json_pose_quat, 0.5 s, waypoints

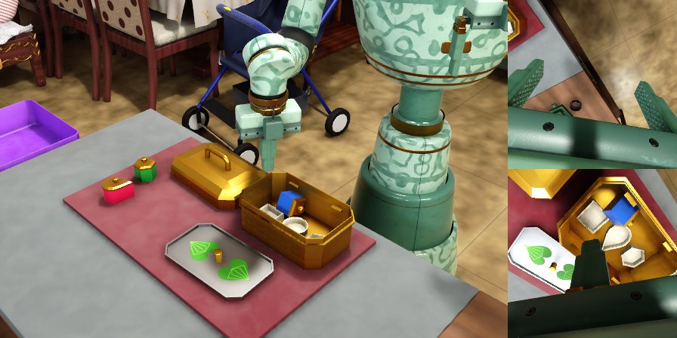R 308 -386 150, 1 0 -100, -20 98 0, 0. L 348 -22 356, 0 0 -100, 0 100 0, 110. Base. Camera 1198 -446 750, -82 3 -57, 4 100 -1
{"right": {"position": [0.308, -0.386, 0.150], "rotation": [0.004, -0.098, 0.995, -0.001], "gripper": 0.000}, "left": {"position": [0.348, -0.022, 0.356], "rotation": [0.000, 0.000, -1.000, 0.000], "gripper": 0.110}, "base": [0.000, 0.000, 0.000]}

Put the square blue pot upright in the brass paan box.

{"right": {"position": [0.307, -0.377, 0.141], "rotation": [0.003, -0.286, 0.958, 0.000], "gripper": 0.071}, "left": {"position": [0.348, -0.023, 0.356]}}
